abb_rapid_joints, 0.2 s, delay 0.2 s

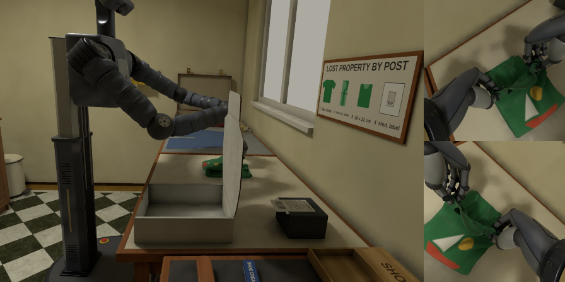R joints 46 6 -45 69 32 -81 30, 592 -12 85, -34 5 -94, 92 21 -32, 0, tips 17 43 123, 21 59 126, 4 57 124, -13 52 122, -27 55 109. L joints 56 33 -68 76 68 -61 38, 589 124 85, -37 -29 -88, -93 15 34, 0, tips 17 -43 123, 21 -58 126, 4 -58 125, -12 -52 122, -28 -54 109. Torso joints 739. Base. Camera 495 -1186 442, 0 97 -23, 100 1 5
T_ROB_R: MoveAbsJ [46.1,5.9,-45.3,68.8,32.2,-80.9,29.6], vmax, fine, tool0;
T_ROB_R: g_MoveTo 0.0;
T_ROB_R: Set_thumb [16.7,43.2,122.8];
T_ROB_R: Set_index [21.5,59.0,125.9];
T_ROB_R: Set_middle [3.9,57.0,124.4];
T_ROB_R: Set_ring [-12.6,52.5,121.6];
T_ROB_R: Set_little [-27.4,55.0,109.1];
T_ROB_L: MoveAbsJ [55.8,32.9,-67.8,75.8,67.8,-61.0,37.8], vmax, fine, tool0;
T_ROB_L: g_MoveTo 0.4;
T_ROB_L: Set_thumb [16.7,-42.6,122.8];
T_ROB_L: Set_index [21.0,-58.2,125.7];
T_ROB_L: Set_middle [4.4,-57.7,124.9];
T_ROB_L: Set_ring [-12.3,-52.3,121.8];
T_ROB_L: Set_little [-27.9,-54.3,109.3];
Set_torso [739.1];
Set_base [0.0,0.0,0.0];

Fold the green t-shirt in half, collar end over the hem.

T_ROB_R: MoveAbsJ [49.8,2.5,-45.2,58.0,33.4,-79.6,26.5], vmax, fine, tool0;
T_ROB_R: Set_thumb [16.9,52.2,119.5];
T_ROB_R: Set_index [20.7,50.0,122.9];
T_ROB_R: Set_middle [4.2,55.3,123.6];
T_ROB_R: Set_ring [-12.6,52.4,121.6];
T_ROB_R: Set_little [-27.0,55.6,109.0];
T_ROB_L: MoveAbsJ [57.3,28.1,-67.4,65.3,71.4,-63.3,33.3], vmax, fine, tool0;
T_ROB_L: g_MoveTo 0.0;
T_ROB_L: Set_thumb [16.9,-51.8,119.4];
T_ROB_L: Set_index [20.5,-49.4,122.7];
T_ROB_L: Set_middle [4.5,-54.3,123.8];
T_ROB_L: Set_ring [-12.3,-52.2,121.8];
T_ROB_L: Set_little [-27.8,-54.2,109.3];
Set_base [0.2,0.0,0.0];
